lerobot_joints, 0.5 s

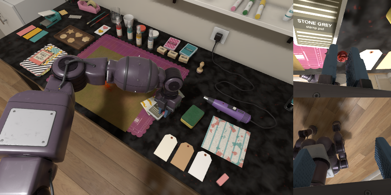R joints 58 120 7 130 -55 91 -126, 530 -306 304, 0 0 -100, 0 -100 0, 94. L joints 39 97 -7 91 106 -84 47, 646 531 63, -12 -21 -97, 61 -79 9, 17. Torso joints 63. Camera 486 187 726, 12 54 -83, 98 -20 1
{"right_j1.pos": 58.1, "right_j2.pos": 120.0, "right_j3.pos": 7.4, "right_j4.pos": 130.2, "right_j5.pos": -54.9, "right_j6.pos": 91.1, "right_j7.pos": -126.5, "right_grip.pos": 100, "left_j1.pos": 38.8, "left_j2.pos": 96.7, "left_j3.pos": -7.5, "left_j4.pos": 91.4, "left_j5.pos": 105.5, "left_j6.pos": -84.4, "left_j7.pos": 47.3, "left_grip.pos": 18, "t1.pos": 62.6}

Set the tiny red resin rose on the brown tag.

{"right_j1.pos": 58.0, "right_j2.pos": 120.0, "right_j3.pos": 7.4, "right_j4.pos": 130.2, "right_j5.pos": -54.9, "right_j6.pos": 91.1, "right_j7.pos": -126.5, "right_grip.pos": 100, "left_j1.pos": 58.0, "left_j2.pos": 87.3, "left_j3.pos": -18.4, "left_j4.pos": 107.5, "left_j5.pos": 88.8, "left_j6.pos": -89.1, "left_j7.pos": 69.8, "left_grip.pos": 13, "t1.pos": 62.6}
